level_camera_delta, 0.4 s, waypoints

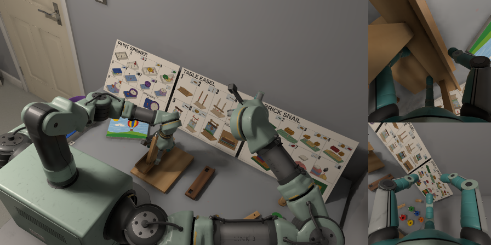R 246 607 690, 26 53 81, 96 -26 -14, 52, tips 0 -34 146, 29 17 146, -30 17 146. L -48 1055 880, -21 97 13, -81 -25 53, 86, tips 0 50 146, 45 -26 146, -45 -26 147. Camera 1129, 5 70 71, 100 -7 0

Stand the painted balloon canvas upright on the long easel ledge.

R500500500500500500499t500500500i499500500m500500500 L502490498500500500496t500499500i498501500m502501500
